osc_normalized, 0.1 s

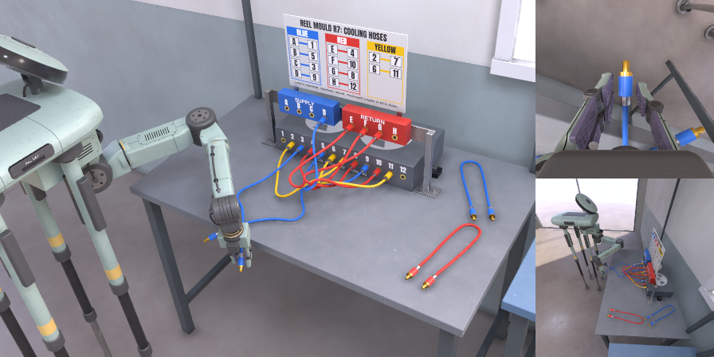R 347 -438 -23, 20 11 -97, -51 86 0, 30. Base. Camera -543 -1355 1210, 61 52 -60, 59 -80 -11

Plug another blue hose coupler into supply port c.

[0.000, 0.000, 0.000, 0.000, 0.000, 0.000, 0.99, 0.000, 0.000, 0.000]
